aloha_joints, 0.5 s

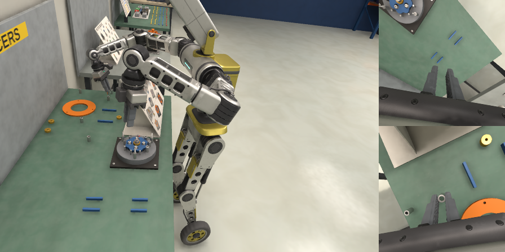R joints 88 50 -105 68 -71 89 -137, 464 -339 95, -31 15 -94, 45 89 -1, 15. L joints 121 67 -95 94 -81 107 -139, 431 383 352, 12 3 -99, -24 97 0, 18. Torso joints 474. Base. Camera 511 1076 824, -32 -76 -56, -94 31 12
[2.112, 1.171, -1.661, 1.640, -1.410, 1.872, -2.422, 0.16, 1.540, 0.865, -1.830, 1.184, -1.242, 1.559, -2.397, 0.13, 0.474, 0.000, 0.000, 0.000]

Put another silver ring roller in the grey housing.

[2.110, 1.173, -1.661, 1.642, -1.410, 1.870, -2.421, 0.16, 1.567, 0.643, -1.804, 1.180, -1.168, 1.516, -2.070, 0.00, 0.475, 0.000, 0.000, 0.000]
